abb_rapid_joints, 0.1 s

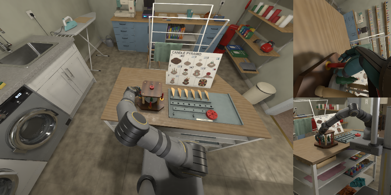R joints -84 56 -53 96 -2 21 36, 495 274 71, 15 -38 -91, 97 25 6, 28, tips 13 19 105, 21 60 106, 6 60 105. Torso joints 587. Base. Camera 11 168 708, 58 6 -81, 11 -99 0
MoveAbsJ [-84.4,55.9,-52.6,96.0,-2.3,21.3,36.2], vmax, fine, tool0;
g_MoveTo 28.2;
Set_thumb [13.0,18.9,105.0];
Set_index [20.6,59.8,105.6];
Set_middle [5.7,59.6,105.3];
Set_torso [586.6];
Set_base [0.0,0.0,0.0];

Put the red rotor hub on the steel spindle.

MoveAbsJ [-84.6,55.1,-52.9,95.4,-2.6,22.5,35.8], vmax, fine, tool0;
g_MoveTo 28.8;
Set_thumb [13.1,18.5,105.0];
Set_index [20.5,60.3,105.6];
Set_middle [5.7,60.0,105.3];
Set_base [0.0,-0.1,0.0];
